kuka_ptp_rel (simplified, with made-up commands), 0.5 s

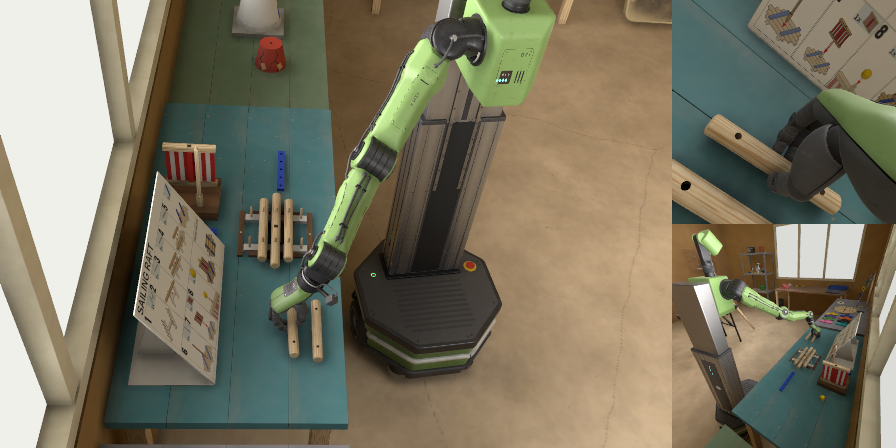R joints 39 35 33 -68 72, 506 -587 27, 0 16 -99, -6 -99 -16, 19, tips 15 29 124, 24 63 125, 6 62 125, -10 41 58. Torso joints 773. Base. Camera 1537 -795 1482, -67 19 -72, 18 98 8

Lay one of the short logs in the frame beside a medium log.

PTP_REL {A1 -2.08, A2 0.20, A3 14.36, A4 -10.53, A5 -4.06}
GRIP(3.8)
SET_index({index_x -0.3, index_y 1.2, index_z 0.6})
SET_ring({ring_x 0.0, ring_y 0.8, ring_z -1.7})
